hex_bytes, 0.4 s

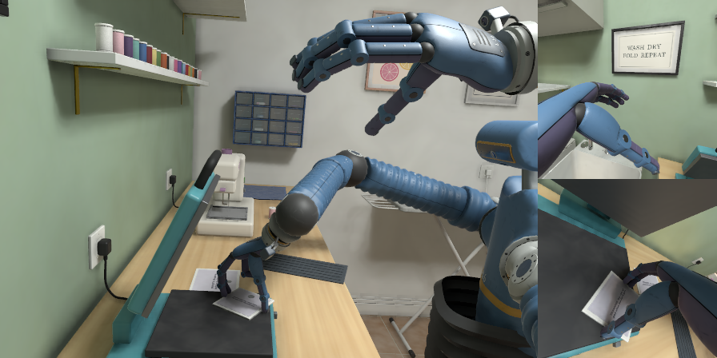R -24 436 813, -2 100 0, -84 -1 55, 91, tips 15 -11 144, 25 94 142, 7 96 141, -9 33 65. L 79 -3 433, -72 53 44, 68 43 59, 116, tips 15 27 139, 23 -111 142, 6 -111 142, -11 -111 137. Camera 508, 1 20 98, 100 -6 0

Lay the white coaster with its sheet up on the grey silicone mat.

7277D47F68057F99CA3D38008008008028117FD8008008008007F58218018027FB800800800000800800800800800800800800800800800800
